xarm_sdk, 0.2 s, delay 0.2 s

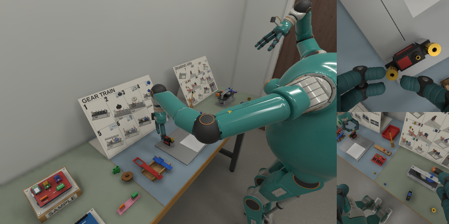R 287 -199 406, 45 44 -78, 61 -79 -9, 126, tips 0 -75 146, 12 74 147, -12 74 147. L 510 410 51, -1 -1 -100, -82 58 1, 18, tips 0 18 130, 12 -17 131, -12 -17 130. Base. Camera 31 897 589, 57 -64 -51, -76 -65 -2
right.set_servo_cartesian([286.6, -198.9, 406.2, -173.1, -38.4, 33.3])
right.set_gripper_position(850)
right.move_thumb(0.0, -74.9, 145.6)
right.move_index(11.5, 73.6, 146.7)
right.move_middle(-11.5, 73.6, 146.7)
left.set_servo_cartesian([509.5, 410.1, 51.1, 179.7, -0.7, -125.2])
left.set_gripper_position(123)
left.move_thumb(0.0, 18.1, 129.7)
left.move_index(11.5, -17.4, 130.6)
left.move_middle(-11.5, -17.0, 130.4)
base.move(0.0, 0.0, 0.0)

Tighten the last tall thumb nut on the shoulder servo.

right.set_servo_cartesian([286.6, -198.9, 406.3, -173.2, -38.4, 33.3])
left.set_servo_cartesian([509.5, 409.8, 51.2, 179.7, -0.7, -125.9])
left.set_gripper_position(49)
left.move_thumb(0.0, 13.1, 129.7)
left.move_index(11.5, -12.4, 130.6)
left.move_middle(-11.5, -12.0, 130.4)
